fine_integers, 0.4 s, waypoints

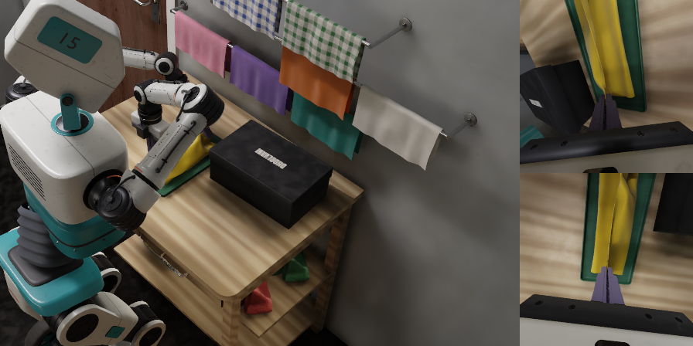R 338 55 59, 1 -8 -100, 12 -99 8, 2. L 549 75 53, 19 -56 -81, -2 82 -57, 3. Base. Camera -470 -1209 1480, 50 51 -70, 75 -65 7
33810,5545,5946,30592,1835,15,191,54859,7506,5295,-1084,28312,-8796,270,0,0,0

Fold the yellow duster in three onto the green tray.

33575,7392,3803,30065,1808,83,5,54757,9072,3811,-1100,27887,-10858,512,-1,1,1
